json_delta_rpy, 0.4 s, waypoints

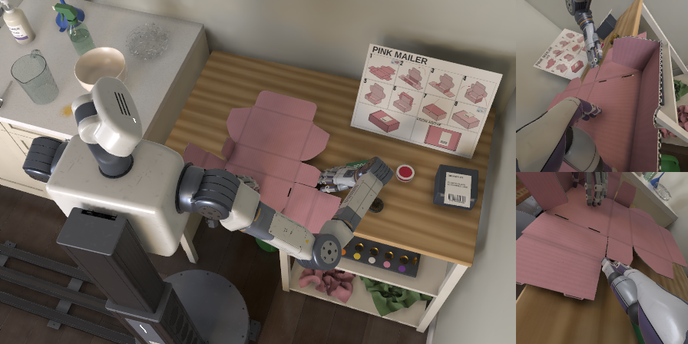R 397 -500 803, -3 -8 -100, 36 93 -9, 30, tips 56 104 74, 26 143 98, 4 153 102, -17 145 98, -40 121 88. L 301 -172 818, 28 -4 -96, -55 81 -19, 96, tips 14 13 123, 21 -104 125, 4 -106 125, -12 -107 121, -28 -105 102. Base. Camera -503 -559 2399, 49 19 -85, 26 -96 -7

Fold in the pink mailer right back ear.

{"right": {"position": {"x": 1.8, "y": 8.8, "z": 2.0}, "rotation": {"roll": 0.1, "pitch": 0.0, "yaw": 0.1}, "thumb": {"thumb_x": -0.5, "thumb_y": 0.7, "thumb_z": 0.2}, "index": {"index_x": 1.4, "index_y": 0.8, "index_z": -1.8}, "middle": {"middle_x": 0.1, "middle_y": 0.4, "middle_z": -0.3}, "ring": {"ring_x": 0.1, "ring_y": 0.0, "ring_z": 0.0}, "little": {"little_x": -0.6, "little_y": 2.2, "little_z": -3.0}}, "left": {"position": {"x": 3.9, "y": 1.0, "z": -8.0}, "rotation": {"roll": 1.1, "pitch": 11.0, "yaw": 0.2}, "thumb": {"thumb_x": 2.0, "thumb_y": -0.6, "thumb_z": 0.2}, "index": {"index_x": 0.1, "index_y": -1.7, "index_z": -0.7}, "ring": {"ring_x": 0.0, "ring_y": 0.2, "ring_z": 0.0}, "little": {"little_x": -0.6, "little_y": -0.8, "little_z": -0.4}}}
